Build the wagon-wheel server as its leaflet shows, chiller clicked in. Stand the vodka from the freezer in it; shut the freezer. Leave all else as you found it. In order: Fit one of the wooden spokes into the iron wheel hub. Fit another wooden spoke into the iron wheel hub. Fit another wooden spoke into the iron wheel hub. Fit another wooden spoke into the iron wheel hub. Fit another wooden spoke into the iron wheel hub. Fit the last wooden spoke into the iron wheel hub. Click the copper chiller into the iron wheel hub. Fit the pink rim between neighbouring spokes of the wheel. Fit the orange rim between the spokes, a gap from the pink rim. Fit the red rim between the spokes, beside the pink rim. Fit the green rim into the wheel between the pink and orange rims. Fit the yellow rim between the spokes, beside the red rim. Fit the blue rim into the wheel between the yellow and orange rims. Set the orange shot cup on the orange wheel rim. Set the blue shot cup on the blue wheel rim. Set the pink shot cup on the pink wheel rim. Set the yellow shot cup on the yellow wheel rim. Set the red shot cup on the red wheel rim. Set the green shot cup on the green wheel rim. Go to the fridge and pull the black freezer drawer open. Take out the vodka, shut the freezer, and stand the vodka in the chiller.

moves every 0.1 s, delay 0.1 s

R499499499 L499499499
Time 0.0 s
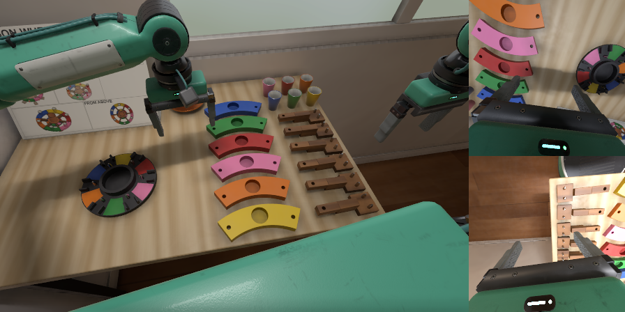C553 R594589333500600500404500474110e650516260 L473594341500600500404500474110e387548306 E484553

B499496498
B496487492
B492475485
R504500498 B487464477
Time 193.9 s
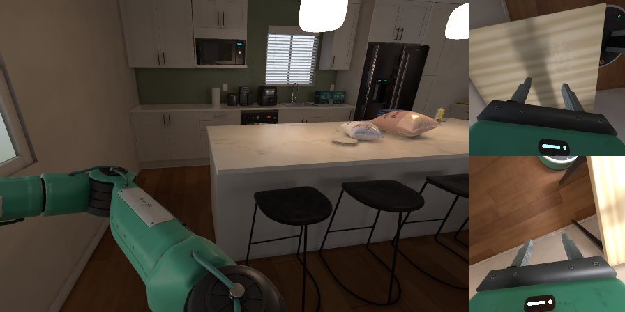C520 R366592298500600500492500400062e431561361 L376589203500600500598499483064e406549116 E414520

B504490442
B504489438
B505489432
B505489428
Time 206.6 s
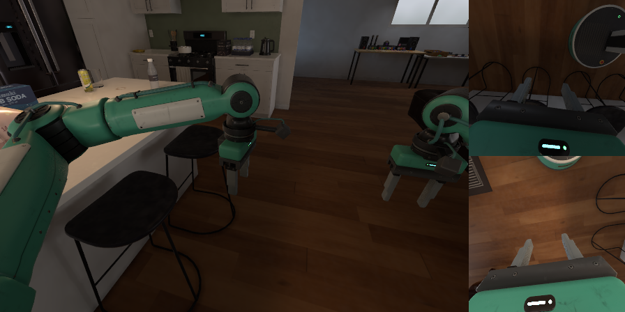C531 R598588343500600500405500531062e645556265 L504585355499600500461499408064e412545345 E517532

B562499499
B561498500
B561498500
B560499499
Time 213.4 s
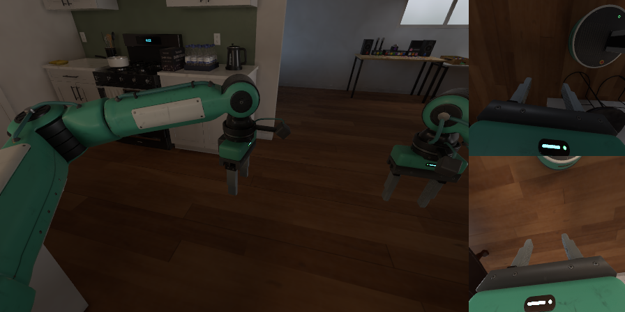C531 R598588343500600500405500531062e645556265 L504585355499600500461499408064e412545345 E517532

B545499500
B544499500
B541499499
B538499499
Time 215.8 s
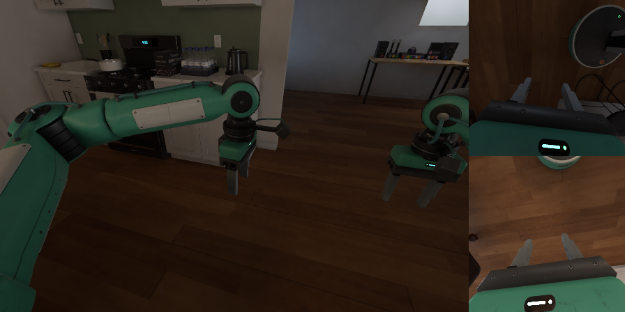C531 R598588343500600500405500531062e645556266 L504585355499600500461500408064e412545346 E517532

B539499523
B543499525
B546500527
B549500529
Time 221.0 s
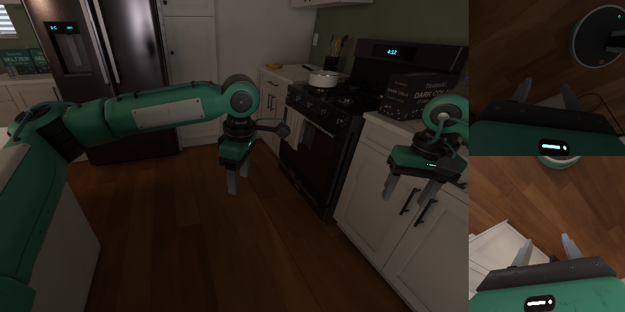C531 R598588343500600500405500531062e645556266 L504585355499600500461499408064e412545345 E517532

B562498540
B561498540
B560498539
B559499538
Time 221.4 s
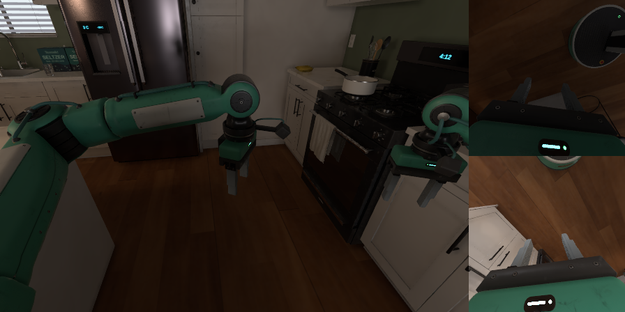C531 R598588343500600500405500531062e645556271 L504585355499600500461499408064e411545347 E517532

B558499538
B557499537
B554498536
B553498535
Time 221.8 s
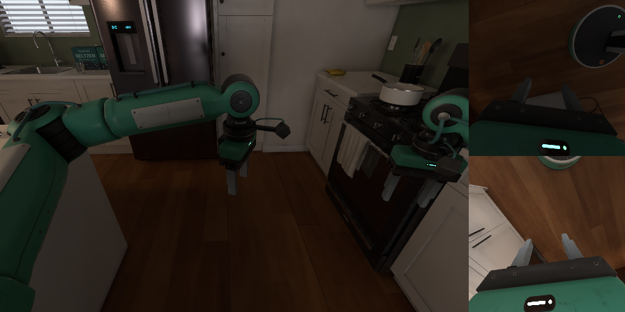C531 R598588343500600500405500531062e645556265 L504585355499600500461499408064e412545345 E517532

B550498532
B547499530
B543499528
B540498527
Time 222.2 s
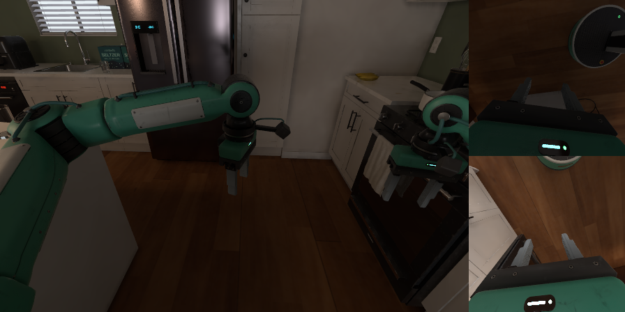C531 R598588343500600500405500531062e645556265 L504585355499600500461499408064e412545345 E517532

B537498524
B533499522
B530499519
B525499516
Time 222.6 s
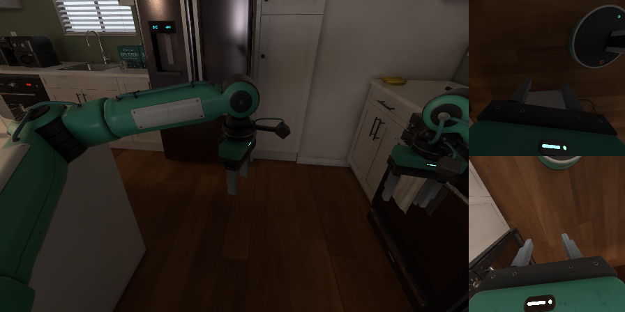C531 R598588343500600500405500531062e645556265 L504585355499600500461499408064e412545345 E517532

B520499513
B516499510
B511499507
B506499505
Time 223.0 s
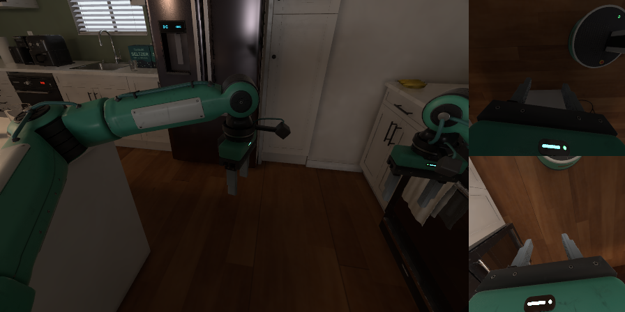C531 R598588343500600500405500531062e645556265 L504585355499600500461499408064e412544345 E517532

B503500502
B504500500
B508501500
B514501501
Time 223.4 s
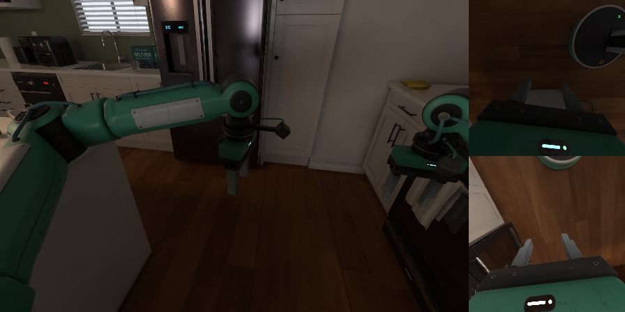C531 R598588343500600500405500531062e645556266 L504584355500600500461500408064e412545345 E517532

B519501502
B524501502
B529502502
B533502503
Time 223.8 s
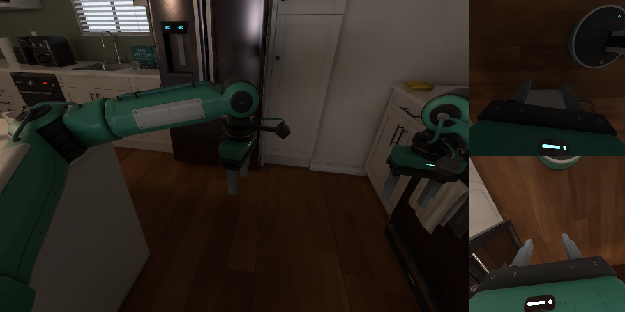C531 R599588343500600500405500531062e645556266 L504585355499600500461499408064e412545345 E517532

B538502503
B542503503
B545503504
B549503504
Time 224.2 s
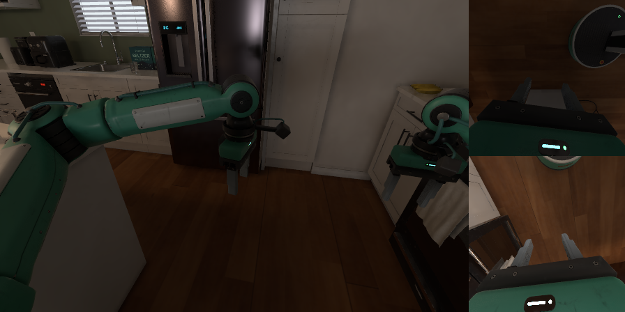C531 R599588343500600500405500531062e645556266 L504585355499600500461500408064e412545346 E517532

B552503504
B555504504
B556504505
B558504505
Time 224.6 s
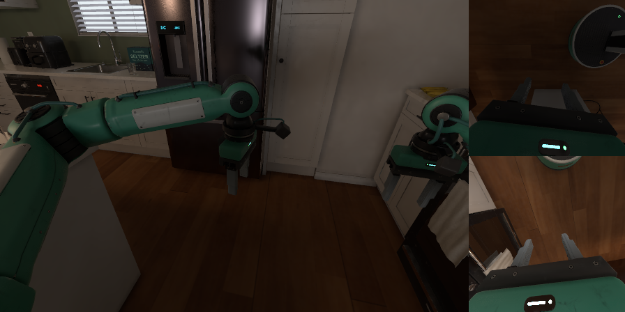C531 R598588343500600500405500531062e645556266 L504585355499600500461499408064e412545345 E517532

B559504505
B561504505
B560504505
B560504505
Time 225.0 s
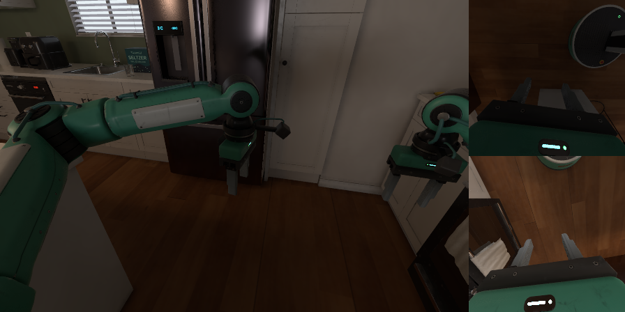C531 R598588343500600500405500531062e645556266 L504585355499600500461500408064e412545345 E517532

B559504505
B559504505
B557504504
B555503504
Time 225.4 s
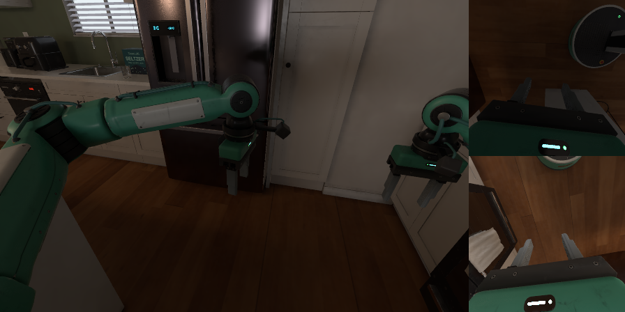C531 R598588343500600500405500531062e645556265 L504585355499600500461500408064e412545345 E517532

B552503504
B550503504
B547503504
B542503504
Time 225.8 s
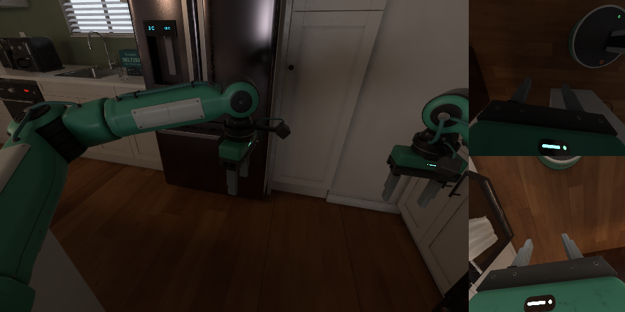C531 R598588343500600500405500531062e645556265 L504585355499600500461499408064e412545345 E517532

B538503503
B534502502
B530502502
B525501502
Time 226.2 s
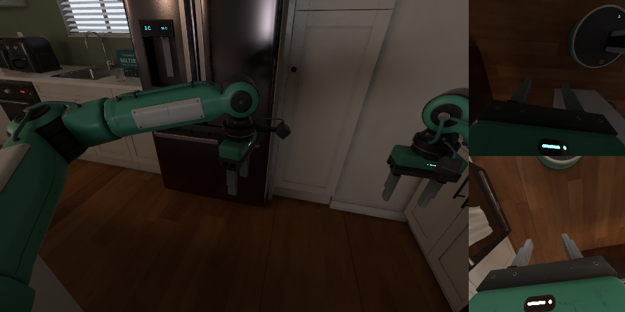C531 R598588343500600500405500531062e645556265 L504585355499600500461499408064e412544345 E517532

B520501502
B515501502
B510501501
hold
